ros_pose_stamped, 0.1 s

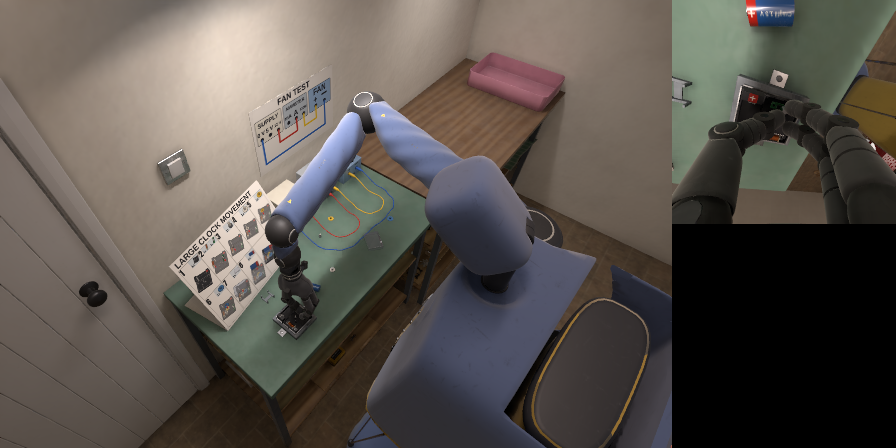R 526 39 54, -15 3 -99, -94 -33 13, 0, tips 0 -10 176, 15 10 178, -15 9 177. Base. Camera 2 434 1233, 44 -48 -76, -74 -68 -1
pose: {position: {x: 0.5264, y: 0.0386, z: 0.0542}, orientation: {x: 0.812, y: -0.579, z: -0.070, w: 0.032}}
gripper: {position: 0.0000}
thumb: {thumb_x: 0.0000, thumb_y: -0.0101, thumb_z: 0.1762}
index: {index_x: 0.0152, index_y: 0.0101, index_z: 0.1783}
middle: {middle_x: -0.0152, middle_y: 0.0086, middle_z: 0.1773}
base: {forward: 0.0000, left: 0.0000, turn_left: 0.000}

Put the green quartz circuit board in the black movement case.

pose: {position: {x: 0.5267, y: 0.0385, z: 0.0511}, orientation: {x: 0.812, y: -0.579, z: -0.070, w: 0.032}}
thumb: {thumb_x: 0.0000, thumb_y: -0.0080, thumb_z: 0.1750}
index: {index_x: 0.0152, index_y: 0.0062, index_z: 0.1770}
middle: {middle_x: -0.0152, middle_y: 0.0087, middle_z: 0.1773}
